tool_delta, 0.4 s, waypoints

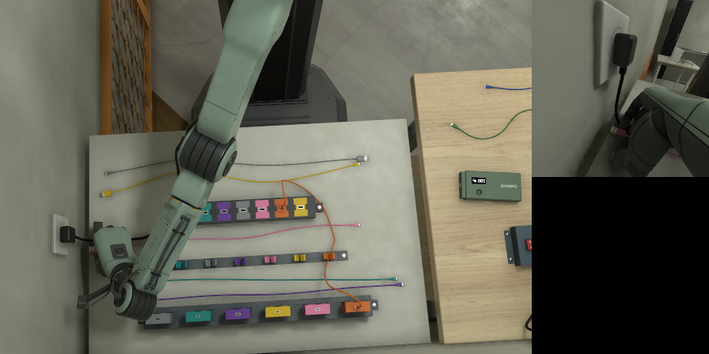R -400 1417 106, -46 89 0, -12 -6 99, 7, tips 22 37 129, 24 76 131, 8 52 89, -13 48 80. Base. Camera 2269, 0 98 20, 100 0 0

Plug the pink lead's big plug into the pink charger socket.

R499498502500500500493t500505500i501493500m500500500r500500500 B500500500
